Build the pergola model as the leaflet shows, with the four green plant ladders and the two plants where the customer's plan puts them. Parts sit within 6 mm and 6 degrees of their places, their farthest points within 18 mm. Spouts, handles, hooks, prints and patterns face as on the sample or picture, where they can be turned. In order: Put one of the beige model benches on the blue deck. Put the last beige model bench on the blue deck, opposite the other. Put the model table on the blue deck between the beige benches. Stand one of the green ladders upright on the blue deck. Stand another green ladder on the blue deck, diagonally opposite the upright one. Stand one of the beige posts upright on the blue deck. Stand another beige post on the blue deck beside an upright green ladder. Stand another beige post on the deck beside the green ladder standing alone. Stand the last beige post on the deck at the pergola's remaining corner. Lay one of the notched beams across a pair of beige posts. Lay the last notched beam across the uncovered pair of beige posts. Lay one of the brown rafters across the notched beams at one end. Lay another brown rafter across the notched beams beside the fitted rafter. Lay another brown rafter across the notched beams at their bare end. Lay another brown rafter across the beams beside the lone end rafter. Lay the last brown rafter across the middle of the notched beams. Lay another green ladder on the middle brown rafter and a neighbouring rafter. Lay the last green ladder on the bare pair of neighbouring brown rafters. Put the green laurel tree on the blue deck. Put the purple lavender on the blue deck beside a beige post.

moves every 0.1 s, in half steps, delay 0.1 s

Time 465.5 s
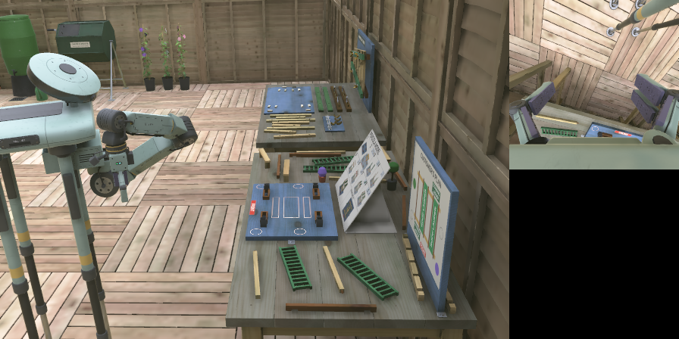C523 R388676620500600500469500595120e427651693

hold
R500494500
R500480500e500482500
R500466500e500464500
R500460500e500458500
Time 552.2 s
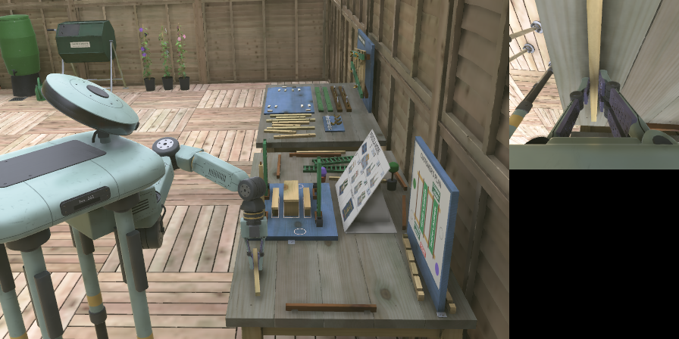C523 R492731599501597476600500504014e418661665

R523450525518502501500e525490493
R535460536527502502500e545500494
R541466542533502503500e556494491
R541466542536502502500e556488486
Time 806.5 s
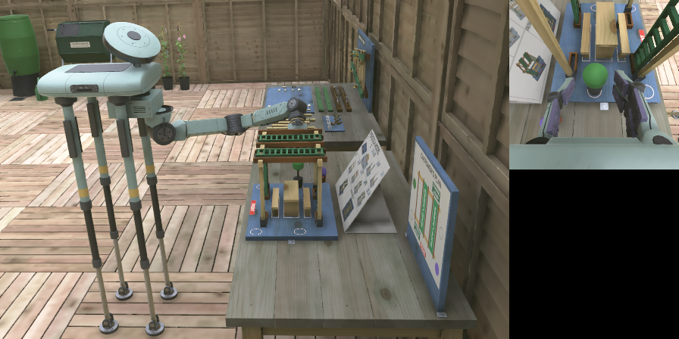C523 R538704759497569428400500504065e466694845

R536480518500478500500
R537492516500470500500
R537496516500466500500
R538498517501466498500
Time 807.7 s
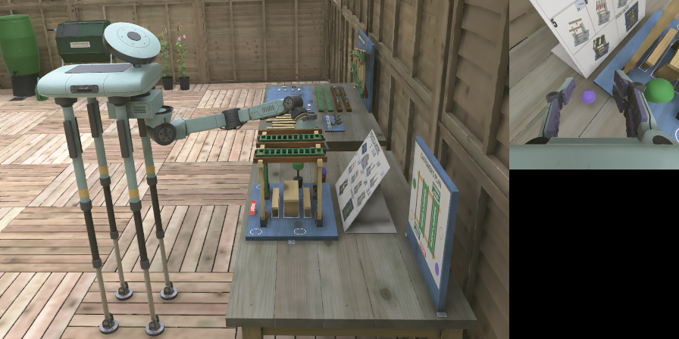C523 R562703770544570444421500439065e463689851

R514536508
R503524502500496500500
R500516500
hold
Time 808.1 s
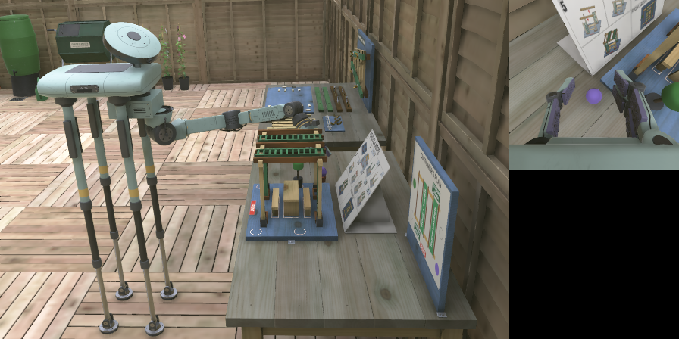C523 R564710772547571447426500433065e463691852

R500502500
hold
hold
R500512500
R500526500
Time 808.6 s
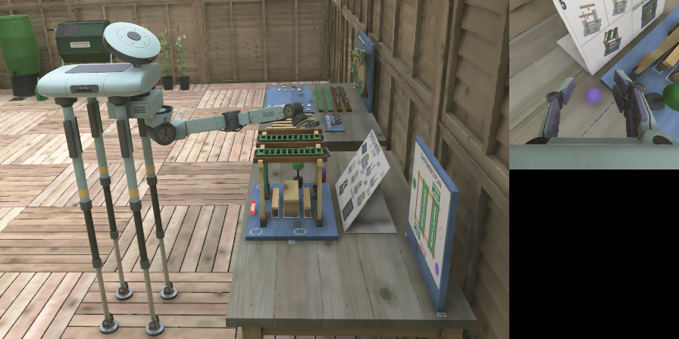C523 R564710772547571447426500433065e463692852

R500548500
R500562500
R500562500
R500552500
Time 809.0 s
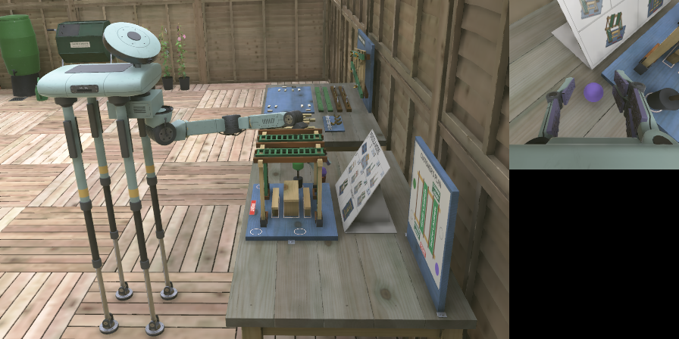C523 R564722771547571447426500433065e462697853

R499536502
R499522502500502500471
R500512500
hold
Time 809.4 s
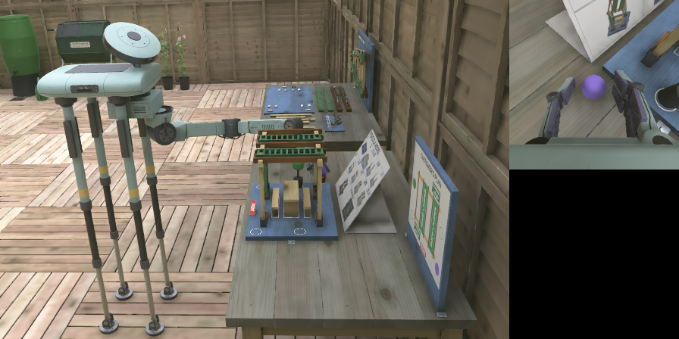C523 R564729772547571447425500434062e461701853

R500502500
R500500500
hold
hold
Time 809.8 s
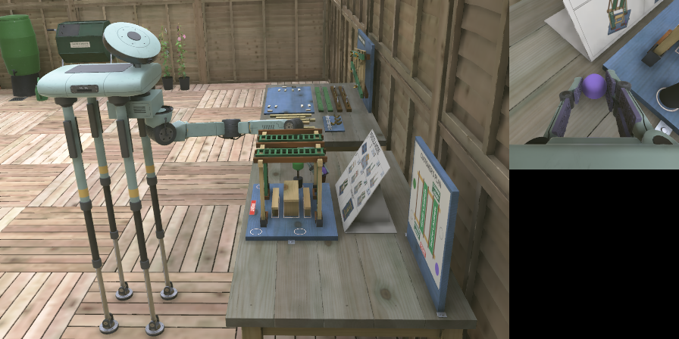C523 R564729772547571447425500434038e461702853

R500486500
R498472499
R488456500502496501500
R475446499502492501500
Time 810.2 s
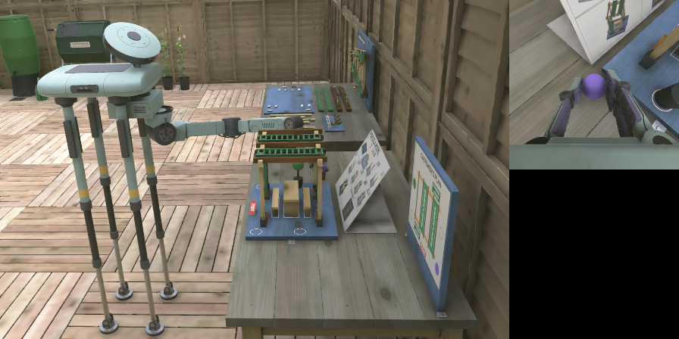C523 R564725771547571447425500433038e462700853

R454444499504482500500
R435452497508470502500e485454530
R426456497509466505500e485452526
R422458499508464507500
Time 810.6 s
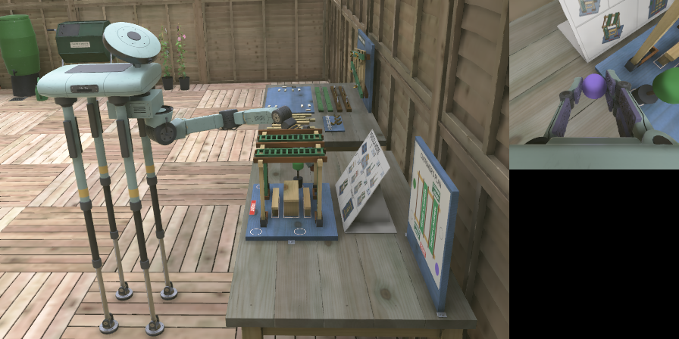C523 R552714771554573459438502422038e459692859

R420460498508464507500
R421462496508464507500
R420460495507462508500
R420460498507464508500
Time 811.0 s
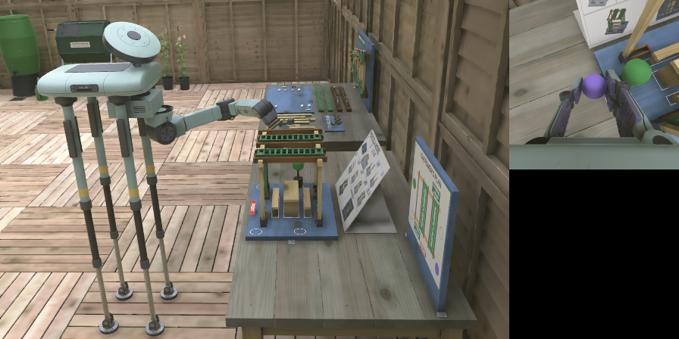C523 R535705771560577479461505408038e457679862

R419460497506464510500
R419462497506464510500
R417464496506464510500
R417466496506464510500
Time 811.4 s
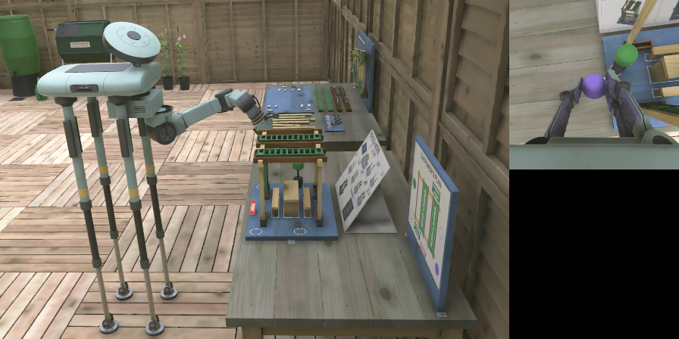C523 R517696771558581499488507401038e457667857

R417470496505462512500
R415474495503464511500
R415486495504470509500
R426500497502478508500e497468477
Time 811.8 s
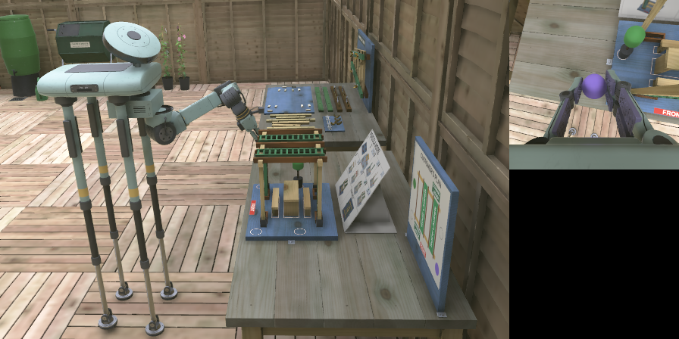C523 R499690770551585516514510401038e458656850

R449512496501486505500e492472491
R476520498e492482498
R489516499e495490501
hold
